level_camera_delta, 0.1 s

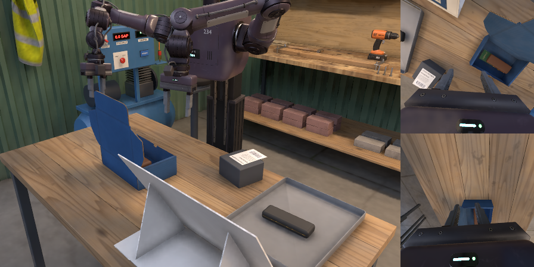R -404 426 1312, -2 98 -22, 74 16 66, 35. L -73 404 1072, -5 100 -8, -92 -2 39, 65. Base. Camera 666, 0 41 91, 100 -1 0

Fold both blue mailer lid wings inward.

R499500501 L499500501 B500504494
